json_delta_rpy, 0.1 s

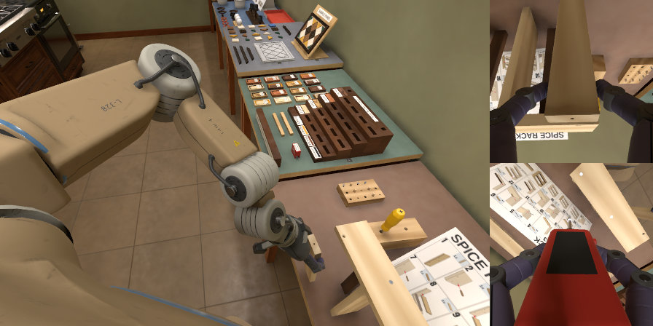R 335 -261 533, -1 0 -100, 0 100 0, 34, tips 0 -27 145, 0 24 146. L 355 15 245, 39 -44 -81, 74 67 -1, 41, tips 0 30 146, 0 -27 147. Base. Camera 84 39 788, 57 35 -74, 52 -86 0

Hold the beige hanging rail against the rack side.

{"right": {"position": {"x": -0.1, "y": 0.3, "z": 0.1}, "grip": 0.15}, "left": {"position": {"x": -0.4, "y": 0.2, "z": -0.3}, "rotation": {"roll": -1.8, "pitch": -1.8, "yaw": 0.1}, "grip": 0.20}}
